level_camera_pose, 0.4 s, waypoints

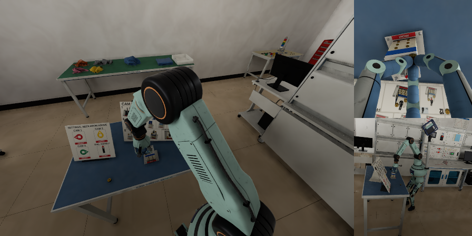R -193 635 391, 0 100 1, -92 -1 40, 5, tips 0 -9 145, 9 5 146, -10 6 146. Base. Camera 748, 0 68 74, 100 0 0
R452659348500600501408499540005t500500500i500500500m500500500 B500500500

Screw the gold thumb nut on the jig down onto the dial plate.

R452659347499600500482500598000t500503499i493496497m506497497
